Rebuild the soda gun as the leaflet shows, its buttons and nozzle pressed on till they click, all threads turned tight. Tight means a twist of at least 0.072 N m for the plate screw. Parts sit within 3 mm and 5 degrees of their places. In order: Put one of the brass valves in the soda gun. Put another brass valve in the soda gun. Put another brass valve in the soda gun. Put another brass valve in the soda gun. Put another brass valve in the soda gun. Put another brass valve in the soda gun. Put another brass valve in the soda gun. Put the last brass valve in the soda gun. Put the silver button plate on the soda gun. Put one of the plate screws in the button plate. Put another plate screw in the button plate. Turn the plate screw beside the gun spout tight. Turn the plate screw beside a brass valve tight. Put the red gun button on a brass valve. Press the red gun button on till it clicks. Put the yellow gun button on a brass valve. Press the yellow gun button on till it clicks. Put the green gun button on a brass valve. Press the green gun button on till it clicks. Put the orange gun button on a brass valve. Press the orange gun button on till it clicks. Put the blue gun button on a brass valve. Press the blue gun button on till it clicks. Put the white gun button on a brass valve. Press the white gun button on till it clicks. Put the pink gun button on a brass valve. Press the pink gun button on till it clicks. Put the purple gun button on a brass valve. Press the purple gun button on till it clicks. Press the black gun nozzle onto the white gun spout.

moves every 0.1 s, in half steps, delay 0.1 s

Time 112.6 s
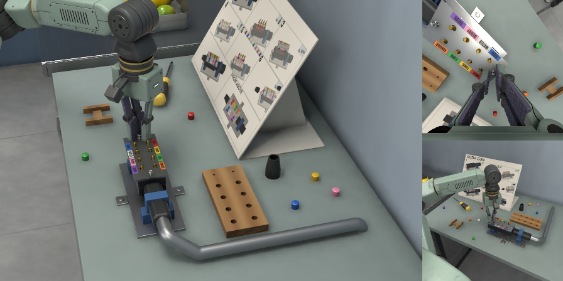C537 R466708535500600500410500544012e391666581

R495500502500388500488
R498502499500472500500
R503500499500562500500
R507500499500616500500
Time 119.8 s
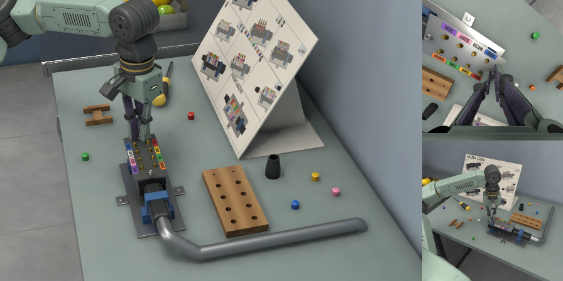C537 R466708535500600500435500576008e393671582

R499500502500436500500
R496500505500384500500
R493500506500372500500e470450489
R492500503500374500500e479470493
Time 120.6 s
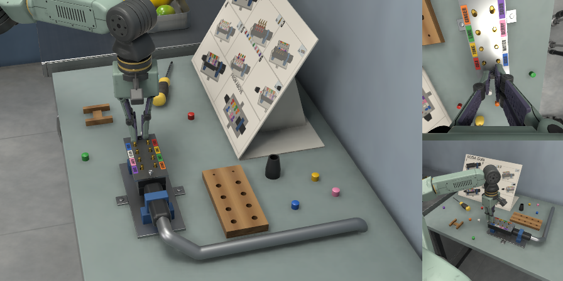C537 R465708535500600500400500494008e388663580

R505500498500596500500
R504500500500564500500
hold
hold
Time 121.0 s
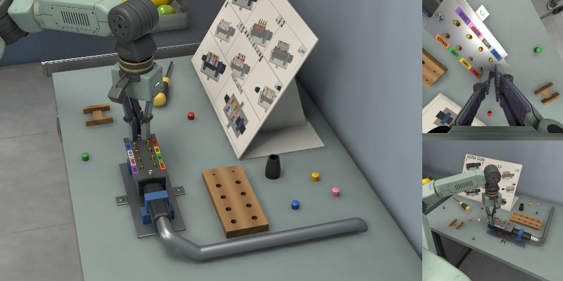C537 R466708535500600500411500546008e392670582

R500500500
R500500500500506500500
R503500499500534500500
R503500497500566500500e504504500
R503500497500584500500e501496498
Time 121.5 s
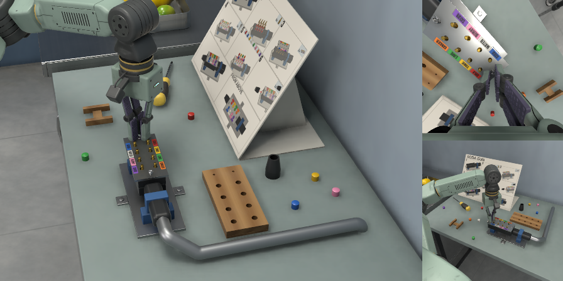C537 R466708535500600500416500554008e393671582

R503500497500574500510
R500500500500504500504
R498500504498426499500
R496500505500380500500e471452491
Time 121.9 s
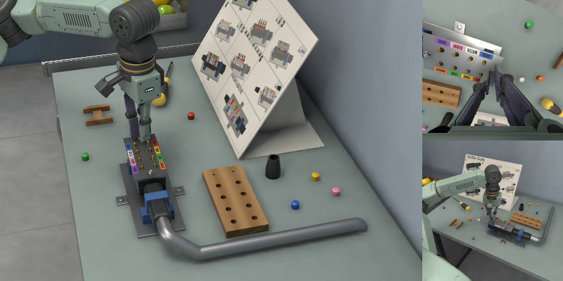C537 R466708535500600500443500582011e393671582

R494500504500372500500
R493500501500372500500e481472494
R493500501500388500488
R498502499500472500500
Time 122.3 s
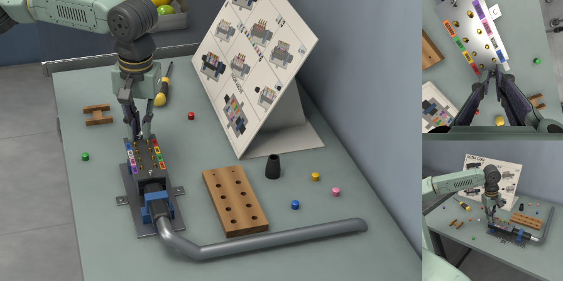C537 R465708535500600500401500511012e388662580

R503500499500564500500
R507500499500616500500
R505500498500618500500
R505500498500580500500
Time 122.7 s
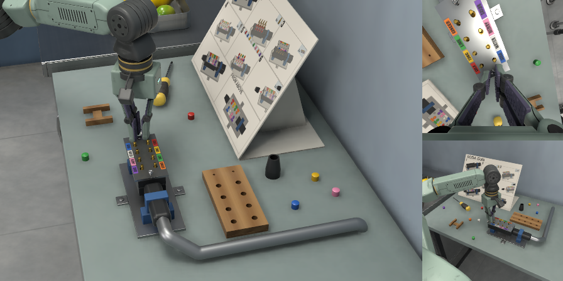C537 R466708535500600500404500529008e390667581

R503500499500532500500
hold
hold
R501500498500516500500
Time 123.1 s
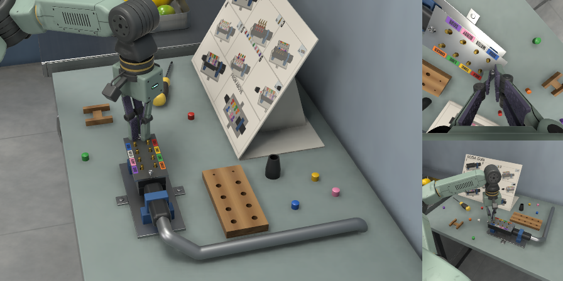C537 R466708535500600500421500561008e393671582

R501500498500530500500
R501500498500524500500
hold
hold
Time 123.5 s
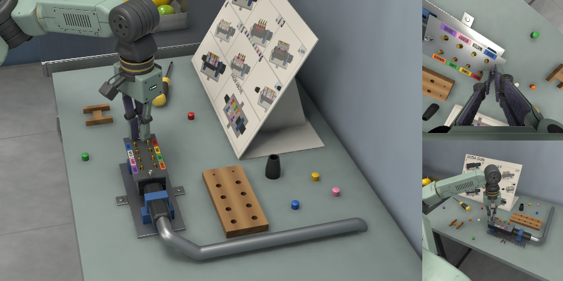C537 R466708535500600500430500571007e394672582

R501500498500518500500e493484497
R501500498500532500500e493482497
R501500498500526500500
hold
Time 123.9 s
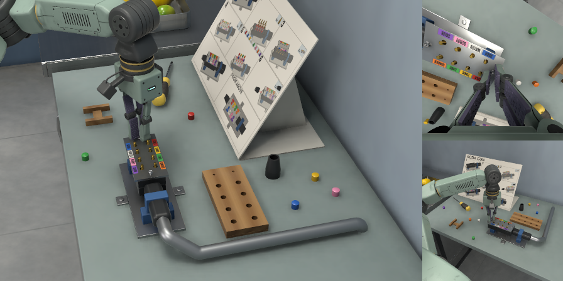C537 R466708535500600500438500579008e393670582

hold
R500500500500500500510
R500500500500500500505
hold
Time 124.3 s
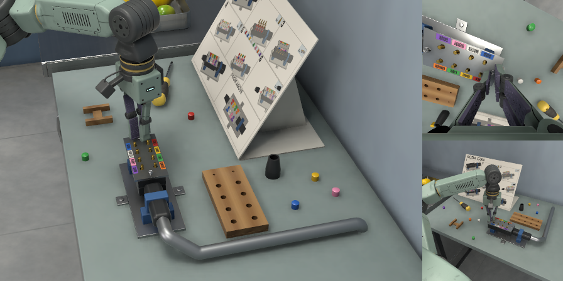C537 R466708535500600500442500581009e393670582

hold
R500498500
R502484496
R503470493500496500500
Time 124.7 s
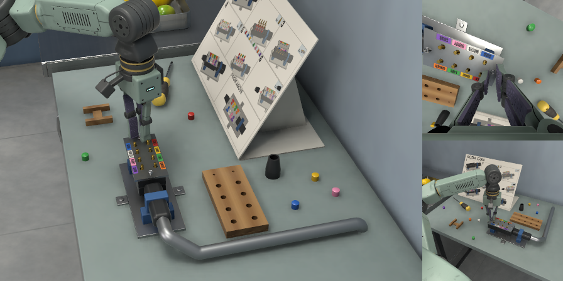C537 R466708535500600500442500581013e393670582

R505470485500478500500
R506480476500458500500
R507488470500438500500e505460480
R509492471500428500500e501456478
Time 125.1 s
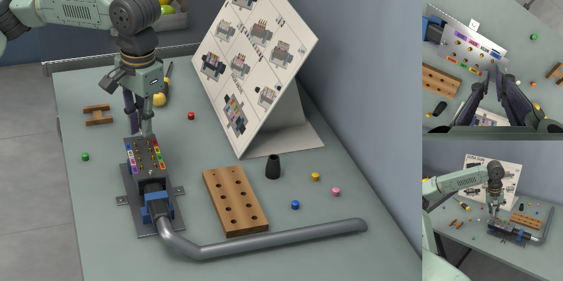C537 R467703531500600500427500569013e394666580

R506496472500422500500e507476484
R506498472498422499500e516494490
R508498473498422499500e513494491
R509498471501422498500e519498491
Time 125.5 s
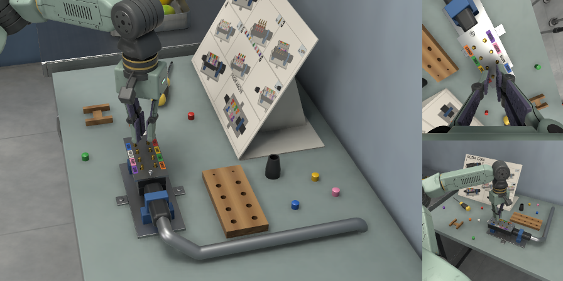C537 R469702525500600500402500521013e396660576

R508500473500422500500e520498489
R509500471500422500500e524506491
R508500473500422500500e520502489
R506500472500422500500e524508491
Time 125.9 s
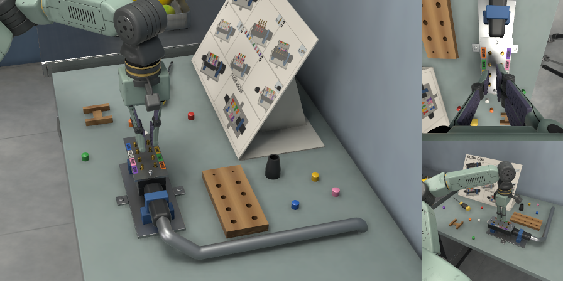C537 R471702520500600500406500466013e400660574

R506500472500422500500e516496490
R508500473501422498500e518500489
R508500473501422498500e518498489
R508502473500420500500e522508490
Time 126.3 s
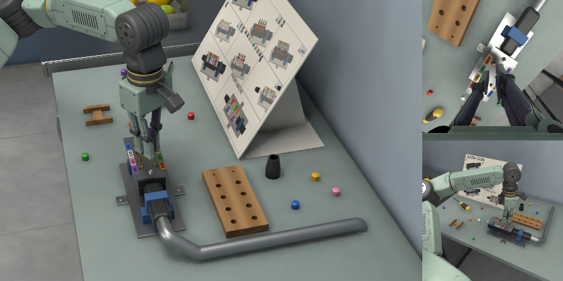C537 R472702514500600500437500422013e404659571

R508504473498422499500e520504489
R506506472500426500500e515494487
R505512474500450500500e512492488
R506518476500474500500e519508493
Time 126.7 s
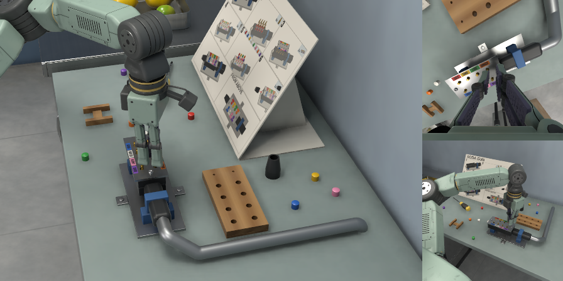C537 R473703508500600500485500401013e408660569

R504514486e516516498
R502506495
hold
hold
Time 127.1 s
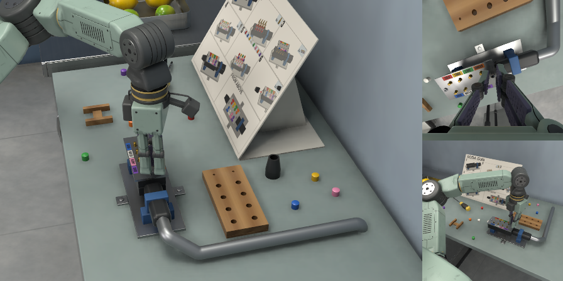C537 R474705506500600500491500400013e411661568

R500508500
R500516500
R500516500
R500512500500500500487
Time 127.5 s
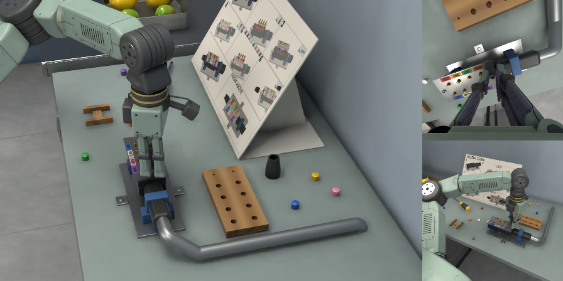C537 R474707506500600500491500400013e411662568

hold
hold
hold
hold
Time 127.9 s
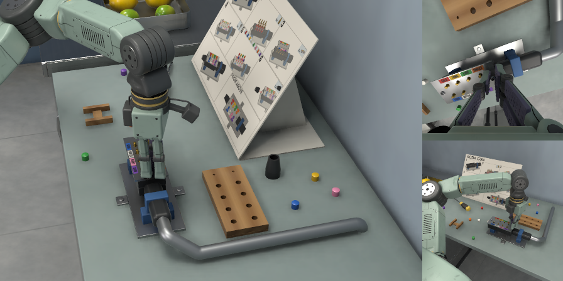C537 R474708506500600500491500400008e411662569

hold
R500500500500508500500
R499500497500544500500
R498500495500586500500
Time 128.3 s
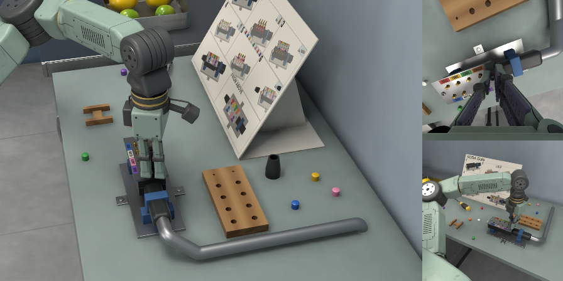C537 R474708506500600500487500401008e411662569

R496500494500610500500
R495500496499612502500
R495500496499612502500e510524502
R495500498499600502510e502506501
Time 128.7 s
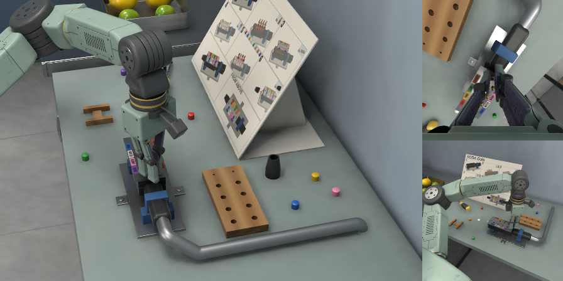C537 R474708505500600500423500436007e415669570

R498500499500520500504
R503500503500434500500
R506502505500384500500
R506500507500372500500e478460495
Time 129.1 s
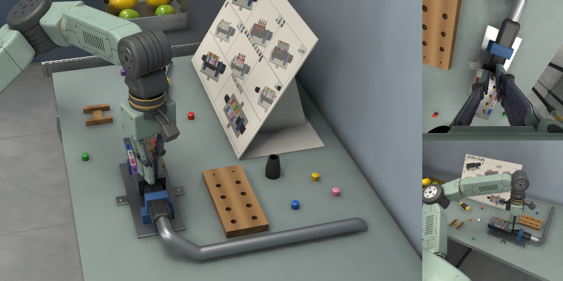C537 R474708505500600500424500435012e414667569

R502500505500372500500e487480499
R500500504500390500488e495498502
R502500501500472500500
R499500497500562500500e519538506
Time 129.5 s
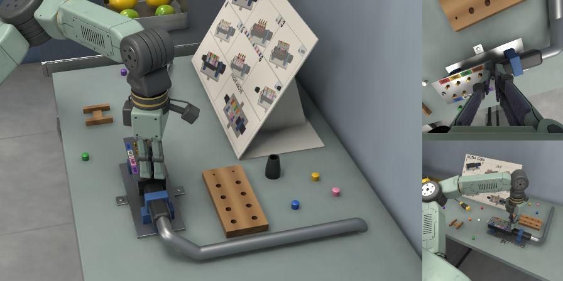C537 R474708506500600500494500400009e411662569

R498500495500616500500
R496500494498628499500e520540505
R496500494498628499500e505516502
R495500496500612500510
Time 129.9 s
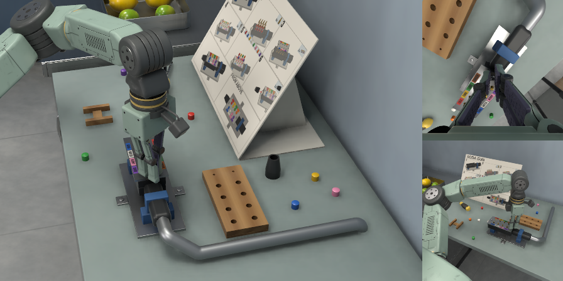C537 R473708505500600500426500433008e415670570

R498500499500528500504
R504500502500438500500
R505498504500384500500
R504500506500372500500
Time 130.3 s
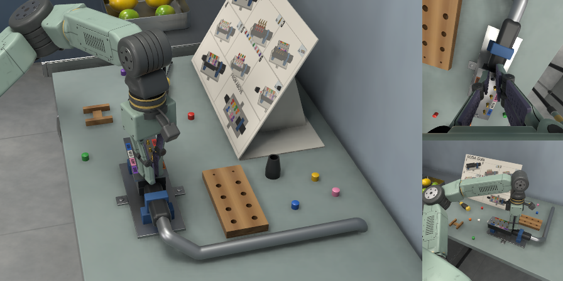C537 R474708505500600500424500435012e414669570

R504500506498370499500e479464497
R502500505498388499488e491488500
R499500502500472500500
R499500497500564500500
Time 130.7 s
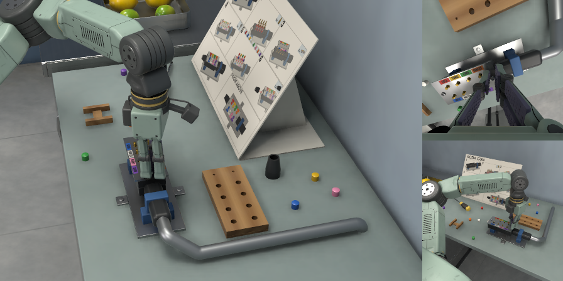C537 R474708506500600500494500400009e411662569

R498500495500616500500
R496500494500628500500
R495500496500626500500e511520500
R495500498500610500510
